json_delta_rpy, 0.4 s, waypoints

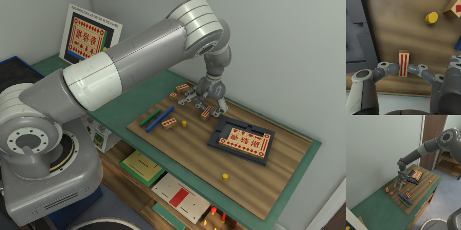R 665 181 34, -3 5 -100, -47 88 5, 16, tips 0 -21 158, 30 120 161, 0 19 160, -30 123 158. Camera 124 -485 805, 36 64 -68, 87 -49 0

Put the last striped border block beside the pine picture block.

{"arm": {"position": {"x": -0.1, "y": 0.5, "z": 5.5}, "rotation": {"roll": -0.1, "pitch": 0.1, "yaw": -0.1}, "grip": 0.01, "thumb": {"thumb_x": 0.0, "thumb_y": 0.1, "thumb_z": -1.5}, "index": {"index_x": 0.0, "index_y": -3.5, "index_z": 3.2}, "middle": {"middle_x": 0.0, "middle_y": -3.8, "middle_z": -2.0}, "ring": {"ring_x": 0.0, "ring_y": -11.0, "ring_z": 8.6}}}
